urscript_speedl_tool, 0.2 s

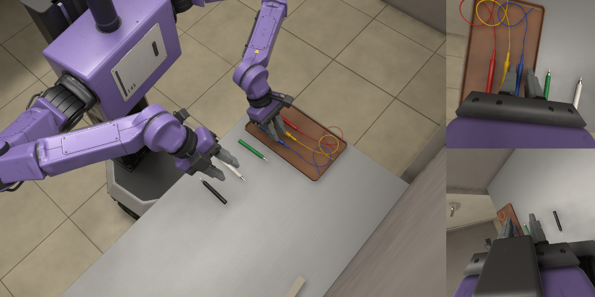R -41 883 402, 63 77 -8, -72 54 -44, 36. L 98 1077 598, 36 87 -34, -68 0 -73, 22. Camera 1120, -5 89 46, 100 6 0

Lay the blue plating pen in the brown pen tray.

speedl(in_tool([0.000, 0.000, 0.000, 0.00, 0.00, 0.00]), a=5) # right
rq_move(158) # right
speedl(in_tool([0.095, 0.000, -0.166, 0.00, 0.00, 0.00]), a=5) # left
rq_move(196) # left
